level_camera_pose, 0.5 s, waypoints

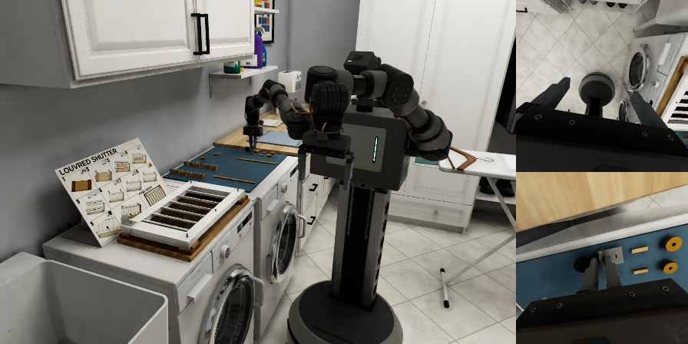R -30 648 2069, 0 100 0, 92 1 -38, 13. L 169 357 852, 0 100 0, -86 0 52, 110. Base. Camera 692, 0 37 93, 100 0 0
R493662767500600500592501462013 L542589463500600500414500552110 B500500500

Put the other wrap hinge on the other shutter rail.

R493662767500600501592501462000
